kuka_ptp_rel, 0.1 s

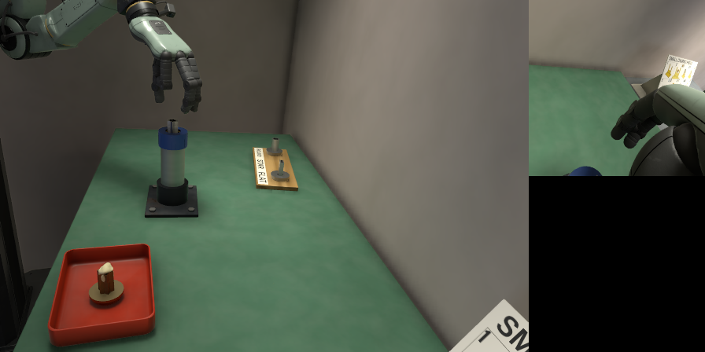R joints 43 -12 135 -13 -85 17, 349 -287 1025, 3 -5 -100, 45 -89 6, 83, tips 19 5 148, 30 107 150, 9 108 150, -14 49 79. Torso joints 783. Camera 208 -1134 1245, 36 84 -41, 93 -35 10

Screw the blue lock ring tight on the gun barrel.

PTP_REL {A1 1.85, A2 0.29, A3 1.43, A4 3.27, A5 -0.66, A6 -4.40}
